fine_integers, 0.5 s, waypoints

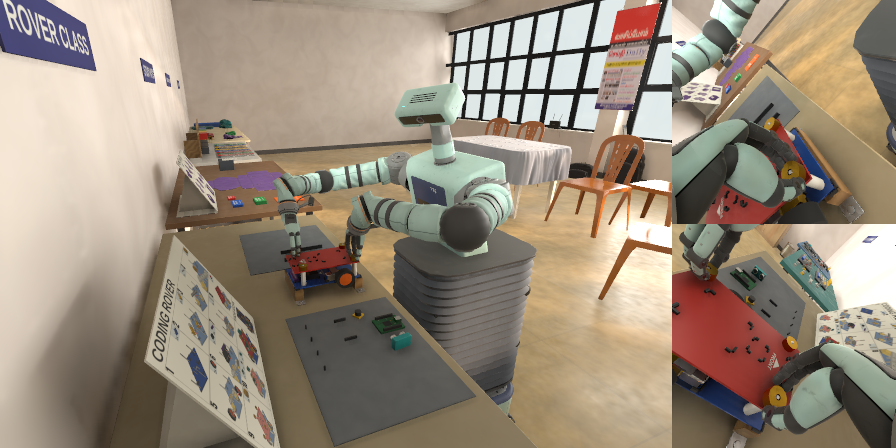R 582 -42 103, 0 -1 -100, 19 98 -1, 25, tips 12 21 104, 20 58 105, 5 60 105. L 425 54 102, 0 1 -100, -4 100 1, 17, tips 13 -25 104, 20 -54 105, 6 -55 104. Base. Camera 793 930 560, -31 -88 -35, -94 34 -1
58215,-4189,10275,-2948,-31274,136,2534,1224,2096,10418,2001,5823,10531,541,5958,10548,42496,5446,10190,607,-31398,-194,1701,1349,-2482,10393,2015,-5364,10470,556,-5522,10401,0,0,0

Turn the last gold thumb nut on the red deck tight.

58315,-4070,10034,7294,-30588,41,1966,1307,2305,10382,2007,5302,10531,541,5452,10546,42576,5275,10315,-9472,-29889,-65,1969,1302,-2296,10419,1997,-5553,10498,561,-5711,10420,-1,-5,-2
